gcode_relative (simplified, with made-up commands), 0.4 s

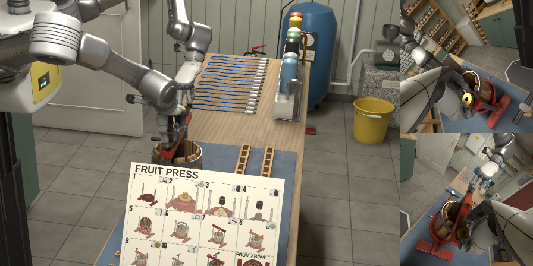R 540 -122 294, 1 -1 -100, 14 99 0, 30, tips 15 27 134, 26 74 136, 7 74 135, -11 43 71. L 537 124 293, 13 3 -99, 29 95 6, 31, tips 15 -27 134, 26 -74 135, 7 -74 135, -11 -44 71. Base. Camera 898 -1660 1110, -15 88 -45, 98 18 2

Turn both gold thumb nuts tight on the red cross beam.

T1 G91 G1 X-0.2 Y-2.2 Z0.0 A0.3 B-0.3 C25.8 S30.2
T2 G91 G1 X0.5 Y-1.3 Z0.2 A-3.3 B-0.1 C25.2 S30.5
